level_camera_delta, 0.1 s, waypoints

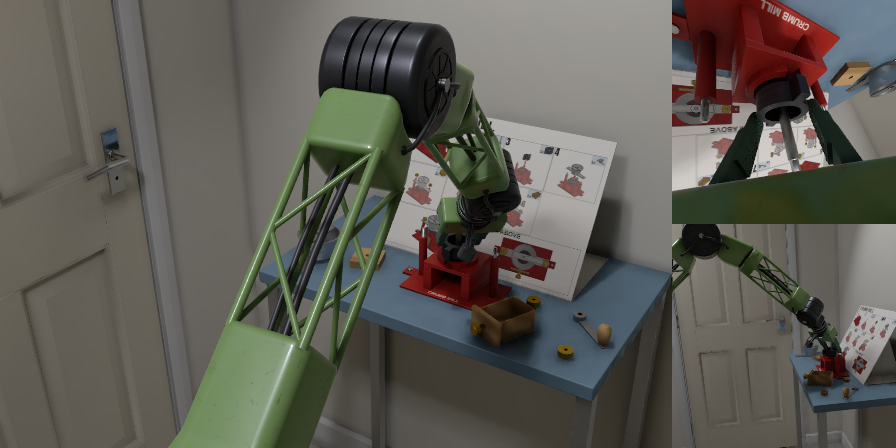R 204 731 1369, -10 76 64, -100 -6 -8, 59. Base. Camera 832, -1 45 89, 100 3 0

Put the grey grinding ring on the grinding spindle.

R500504500499501500491 B500500500
